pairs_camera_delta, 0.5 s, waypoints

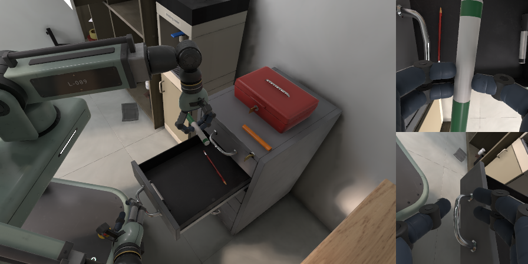R -200 222 702, -26 -35 90, 66 -74 -10, 24, tips 0 -21 146, 12 20 147, -12 20 147. L -4 -7 784, 8 76 64, -86 38 -33, 14, tips 0 17 129, 12 -13 131, -12 -14 130. Camera 810, 5 -67 -74

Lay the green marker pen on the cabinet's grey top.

R: position x=+0 y=+0 z=+0 grip=-1 thumb thumb_x=+0 thumb_y=+0 thumb_z=+0 index index_x=+0 index_y=+0 index_z=+0 middle middle_x=+0 middle_y=+0 middle_z=+0 | L: position x=+81 y=-79 z=+62 rotation rx=+0.4 ry=-2.9 rz=-4.3 grip=-14 thumb thumb_x=+0 thumb_y=-4 thumb_z=-2 index index_x=+0 index_y=+4 index_z=-2 middle middle_x=+0 middle_y=+3 middle_z=-1
